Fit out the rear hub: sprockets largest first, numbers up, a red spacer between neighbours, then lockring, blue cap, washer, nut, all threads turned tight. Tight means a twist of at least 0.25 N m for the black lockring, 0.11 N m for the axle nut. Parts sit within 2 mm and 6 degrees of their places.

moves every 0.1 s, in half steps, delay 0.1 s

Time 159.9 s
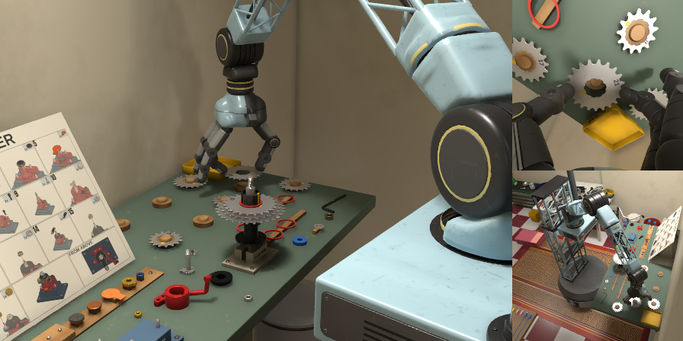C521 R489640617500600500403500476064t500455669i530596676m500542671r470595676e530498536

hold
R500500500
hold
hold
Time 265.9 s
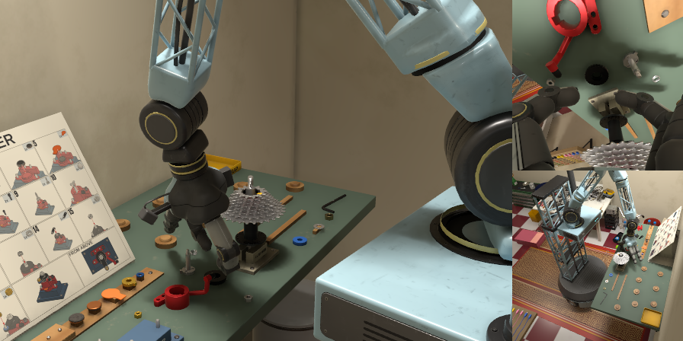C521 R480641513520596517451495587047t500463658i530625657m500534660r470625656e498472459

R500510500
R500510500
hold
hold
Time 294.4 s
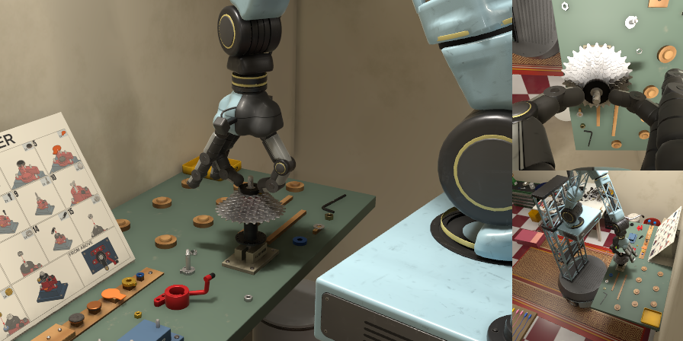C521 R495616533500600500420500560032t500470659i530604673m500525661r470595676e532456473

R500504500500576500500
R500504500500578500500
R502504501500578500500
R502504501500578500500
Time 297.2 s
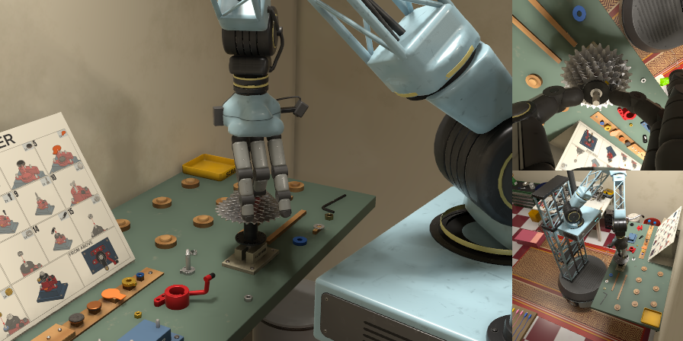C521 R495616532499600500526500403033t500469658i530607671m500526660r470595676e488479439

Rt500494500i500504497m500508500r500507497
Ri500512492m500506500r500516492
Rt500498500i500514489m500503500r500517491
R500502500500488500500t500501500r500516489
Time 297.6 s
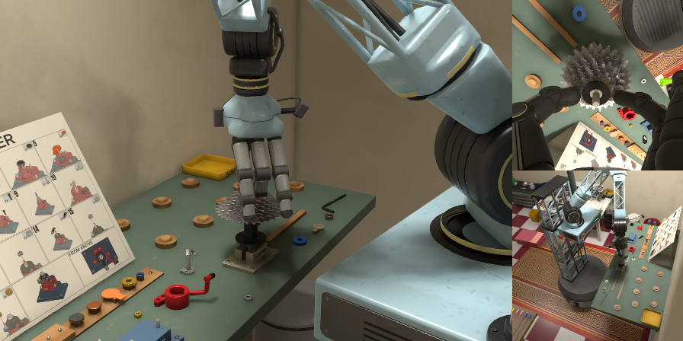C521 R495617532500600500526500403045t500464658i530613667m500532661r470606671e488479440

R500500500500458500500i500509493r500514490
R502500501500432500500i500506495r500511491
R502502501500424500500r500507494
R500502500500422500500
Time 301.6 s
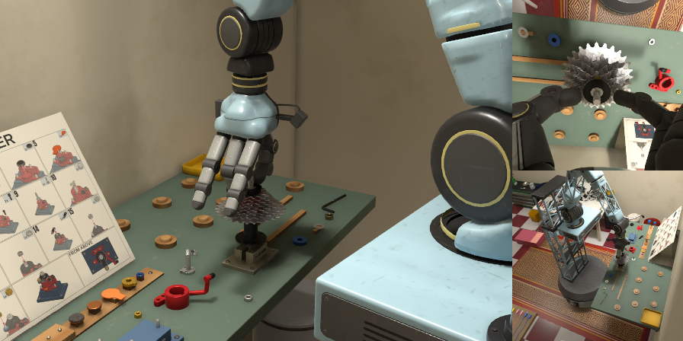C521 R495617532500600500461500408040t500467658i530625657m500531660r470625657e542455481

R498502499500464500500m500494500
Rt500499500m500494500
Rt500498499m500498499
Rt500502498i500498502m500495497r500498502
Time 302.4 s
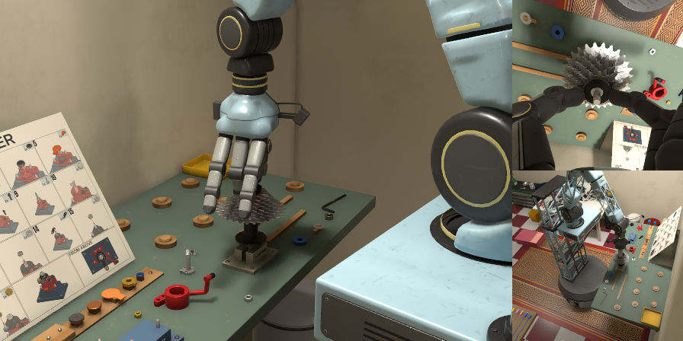C521 R495617532500600500463500407032t500470658i530620661m500525660r470620661e542455481

R499504502500578500500t500505498i500494505m500491496r500494505
R499504502500578500500t500506498m500490496
R499504502500578500500m500489495r500497502
R500504500500576500500
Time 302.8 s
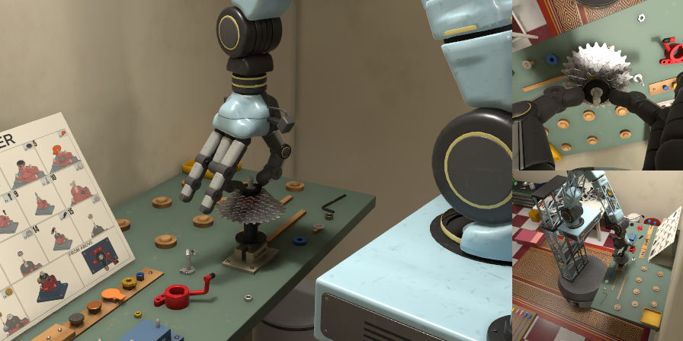C521 R495617532500600500417500444032t500470658i530614666m500525660r470614666e539455478

R500504500500576500500t500507497m500488495r500499501
R500504500500578500500t500508497i500499500m500487494r500497502
R500504500500578500500
R500504500500578500500t500509496i500497502m500485493r500499500
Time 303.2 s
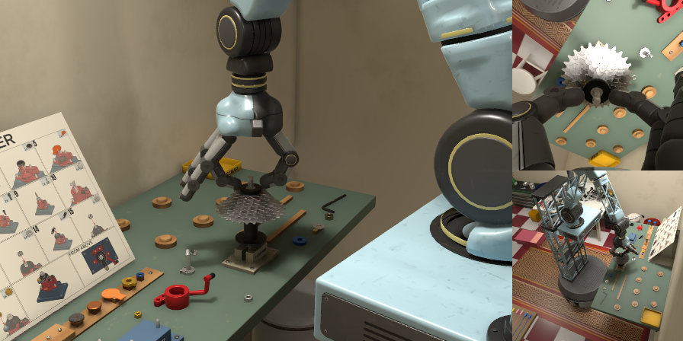C521 R495617533500600500400500498032t500470658i530612667m500525660r470611668e536455476

R500504500500578500500i500494504r500498501e481502483
R500504500500576500500t500510496i500493504m500484493r500496502
R500504500500576500500i500495503m500483492r500494503
R500504500500578500500t500511495i500496502r500494503
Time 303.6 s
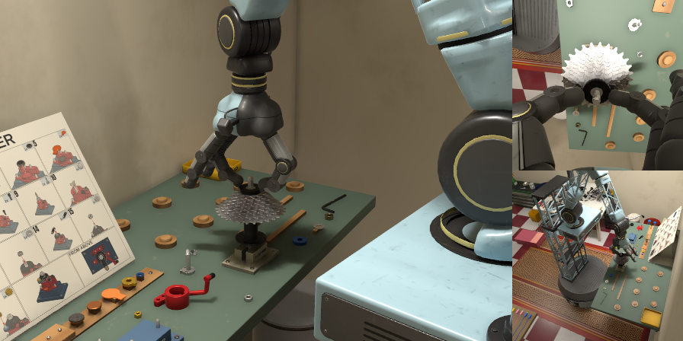C521 R495617533500600500415501553032t500470658i530606671m500525660r470607670e532456473

R500504500502578501500i500495502m500482491r500495503
R500504500502576501500t500512495i500495503m500481491r500495503
R500504500500576500500
R500504500500578500500t500513494i500496502m500480489r500496502e476506479
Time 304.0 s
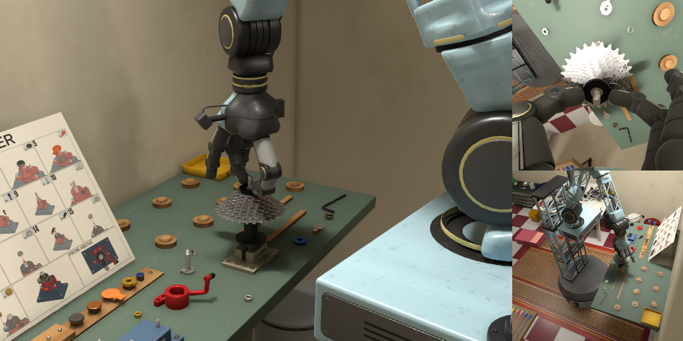C521 R495617533500600500459500591032t500470658i530601673m500525661r470601673e528457470

R500504500500578500500
R500506500500578500500i500497501m500479489r500496502
R500506500500578500500i500498501
R500506500503578499500
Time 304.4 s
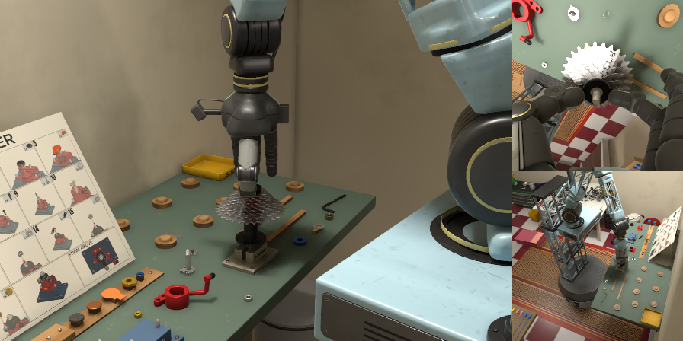C521 R495617533500600499517501599032t500470658i530597675m500525660r470597675e523458466

R500506500501576498500
R500506500500576500500
R500506500500578500500e467512473
R500506500501578498500
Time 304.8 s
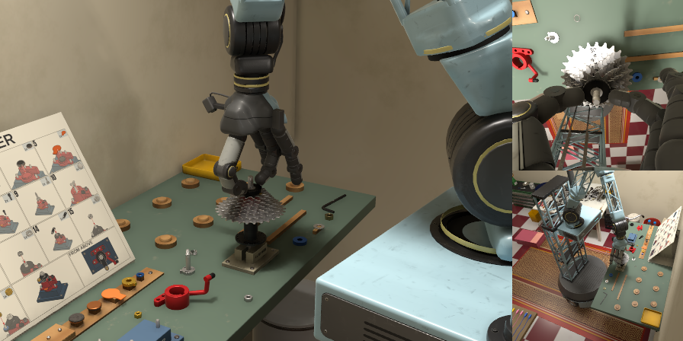C521 R496617533499600500568501573032t500470658i530596676m500525660r470596676e519459462

R500506500501578498500
R500506500501578498500
R500506500500576500500
R500506500500576500500i500499500r500499500
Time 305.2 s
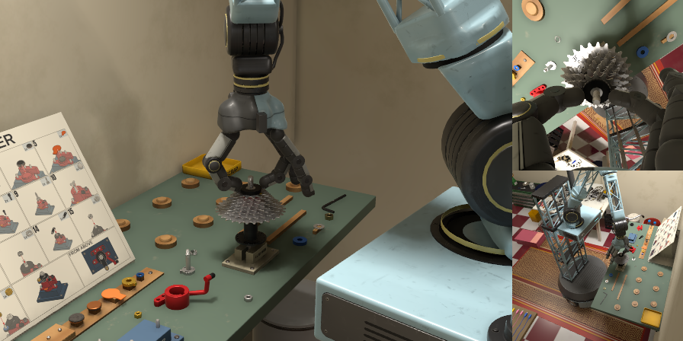C521 R495617533500600500597500523032t500470658i530596676m500525661r470596676e511463456

R500506500501578498500
R500506500499578497500
R502506501498578499500
R502508501500578500500
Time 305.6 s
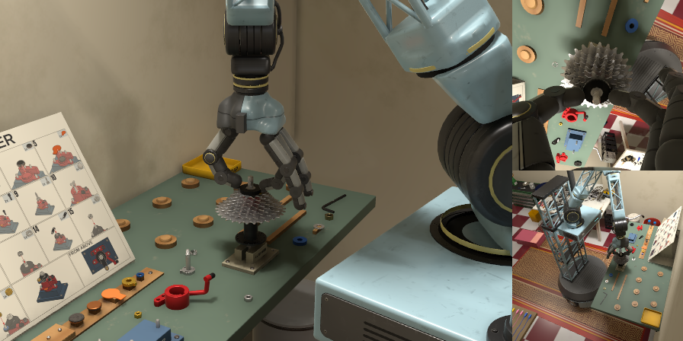C521 R495616532500600500594500466032t500470658i530595676m500525661r470595676e504467450

R503508499501578498500e451536465
R503508499499578497500
R503508499499578497500
R503508499500576500500
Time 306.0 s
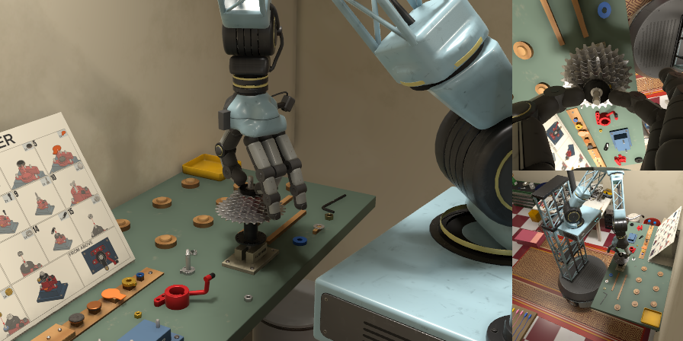C521 R495616532500600500559500420032t500470658i530595676m500525661r470595676e494473444

R503508499500564500500
R503508499498536499500
hold
hold
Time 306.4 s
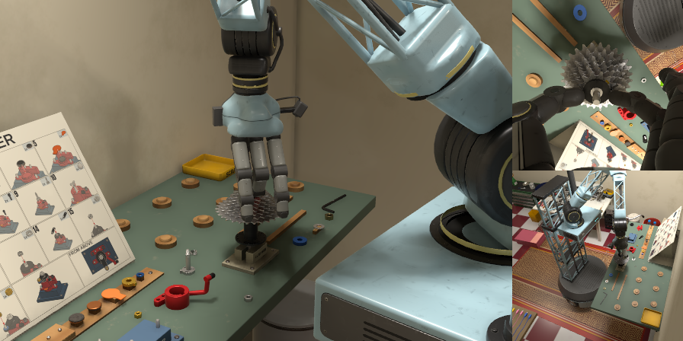C521 R495616532499600500525501403032t500470658i530595676m500525660r470595676e488479439

R500502500500500500500
hold
hold
hold
Rm500480490
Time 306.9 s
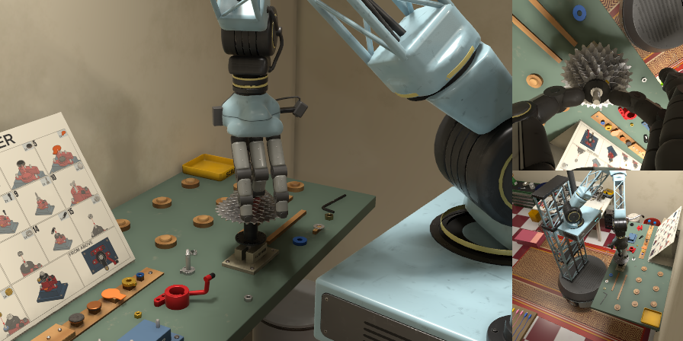C521 R495616532499600501525501403032t500470658i530595676m500525661r470595676e488479439

R502504501t500506498m500490496
R503506499498498499500t500499500m500499500
Rm500501500
R503508499t500499500
Rt500499500m500502500
R502504501t500498500m500503500
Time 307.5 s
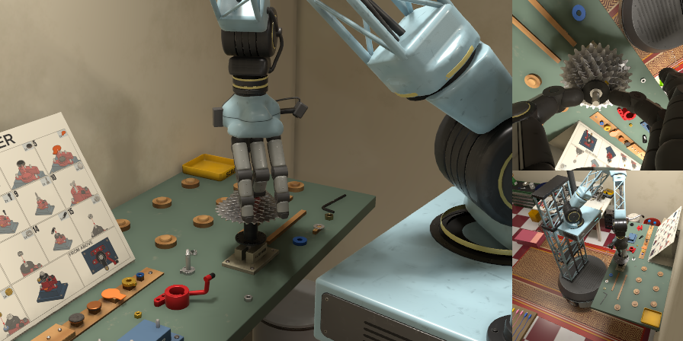C521 R495617532500600500526500403033t500469658i530595676m500525660r470595676e487479440

Rt500494500i500504498m500507500r500504498
Rt500494501i500515492m500506500r500515492
Rt500497500i500517491m500504500r500517491
Rt500501500i500520487m500501500r500516490
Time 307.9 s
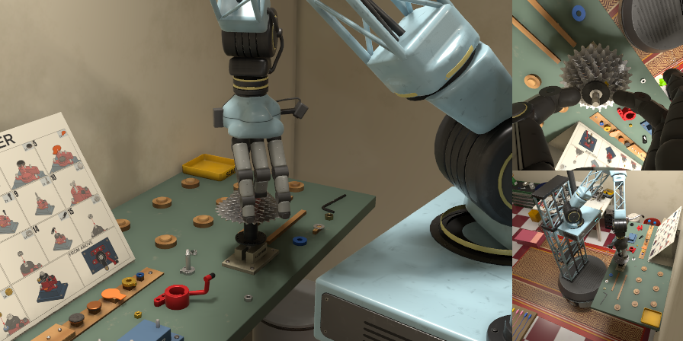C521 R495617532500600500526500403044t500464658i530603672m500532660r470603672e487480440

Ri500516489r500514490
Ri500511491r500513490
Ri500506495
Ri500502498r500505496
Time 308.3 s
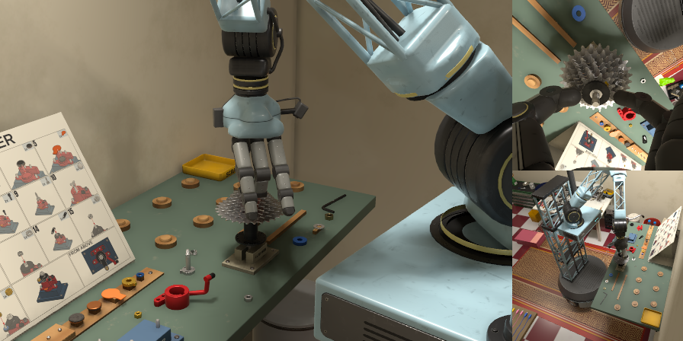C521 R495617532500600500526500403043t500466658i530622659m500532661r470621660e487480440

Ri500505496
R500502500500480500500
R502500501500448500500i500503497
R502500501500428500500
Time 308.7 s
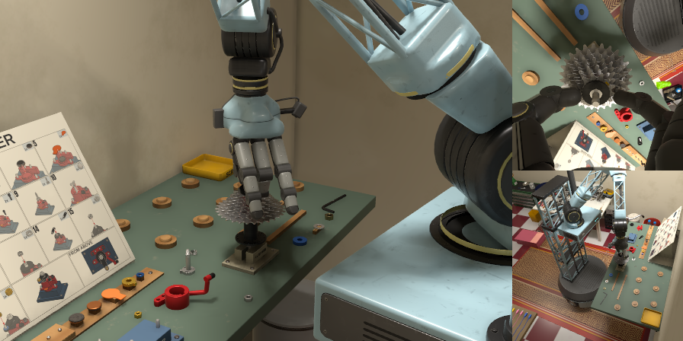C521 R495617532500600500536500407043t500466658i530624657m500532661r470625657e488479440

R502500501500422500500
R500502500500422500500
R500502500500422500500
R499502502500424500500
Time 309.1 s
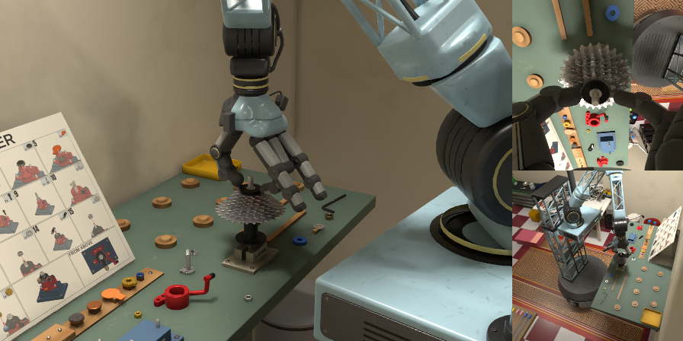C521 R495617532500600500582500442043t500466658i530625657m500532661r470625657e497471446

R499500502500424500500
R499500502500424500500e537476522
R502502501500424500500
R500502500500422500500
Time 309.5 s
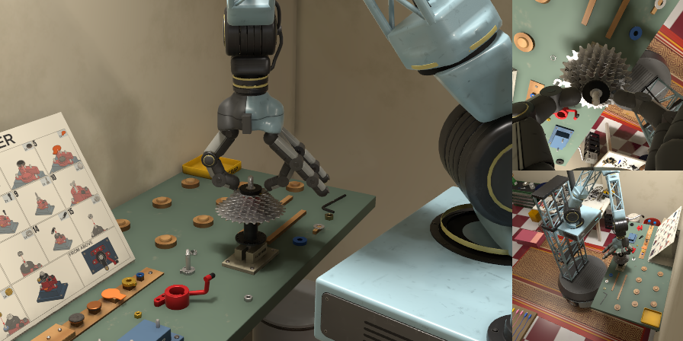C521 R495617533501600500600499497043t500466658i530625657m500532661r470625657e505466452

R499502502499422502500
R499500502499424502500
R499502502500424500500
R500502500500424500500
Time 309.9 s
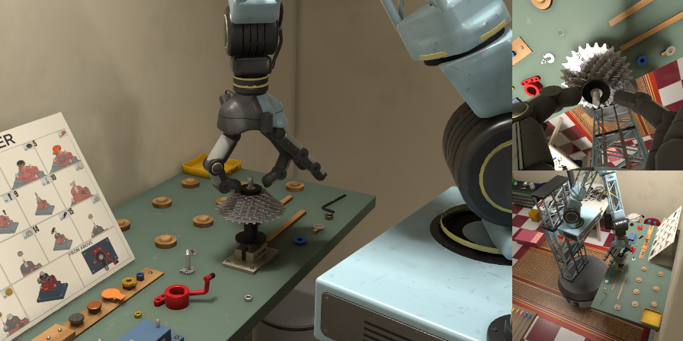C521 R496617533500600500585500552043t500466658i530625657m500532661r470625657e513461458

R499502502500424500500
R500502500500424500500
R500502500500424500500e524492515
R500500500500422500500
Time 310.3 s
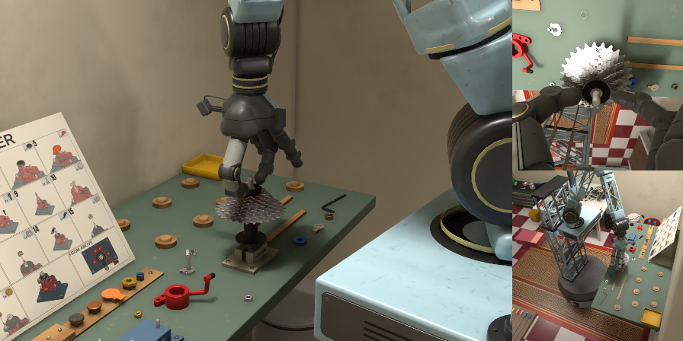C521 R495617533501600501542499591043t500466658i530625657m500532661r470625657e520459463

R498500499500422500500
R499502502498424499500
R499502502498424499500
R498502499500424500500
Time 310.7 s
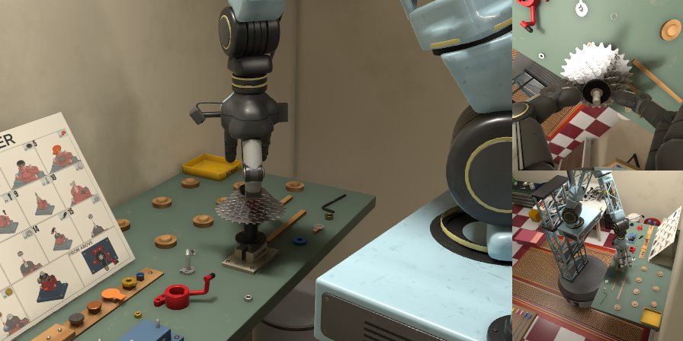C521 R495617533501600500485500599043t500466658i530625657m500532661r470625657e524458467

R500502500500424500500
R500502500500424500500
R500502500500422500500
R501502498498422499500
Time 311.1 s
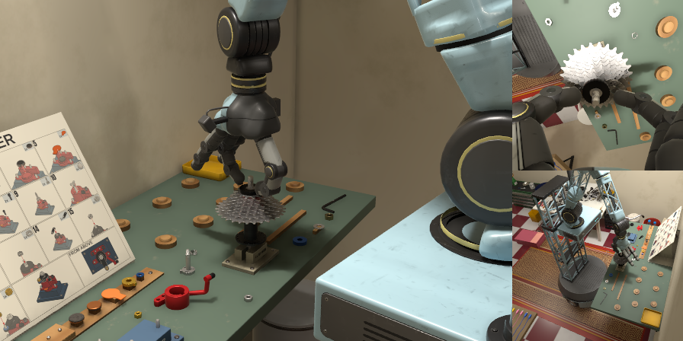C521 R495617533501600501433500574043t500466658i530625657m500532661r470625657e529456470

R500502500498424499500
R497502501500424500500
R500502500500424500500
R501502498500424500500
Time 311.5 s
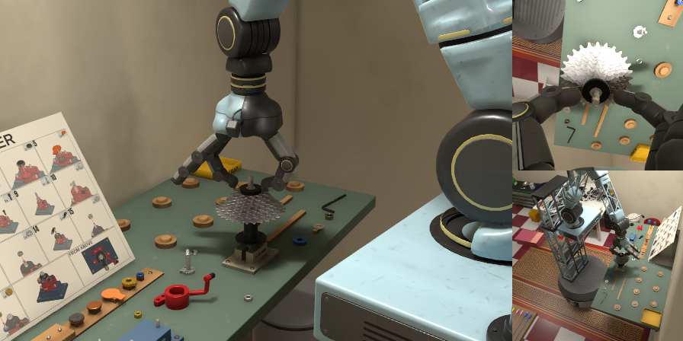C521 R495617533501600501403500525043t500466658i530625657m500532661r470625657e533456474

R500502500500422500500e514498507
R501502498498422499500
R501502498498424499500t500502500m500499500
R500502500500424500500t500505500m500496500
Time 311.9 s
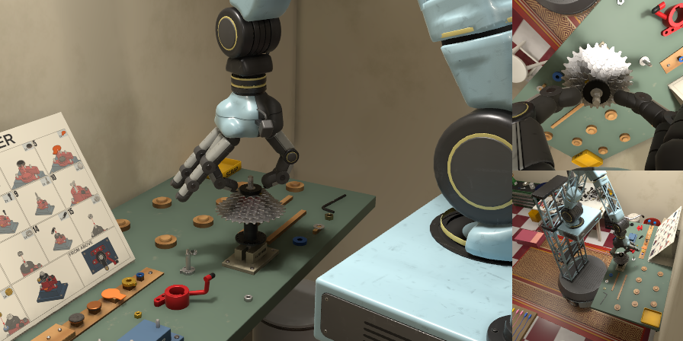C521 R495617532501600500406501467043t500466658i530625657m500532661r470625657e536455476

R500502500500424500500t500506500m500494500
R500502500500444500500t500505500
R500502500500474500500t500501500m500494500
Rt500498500m500494500
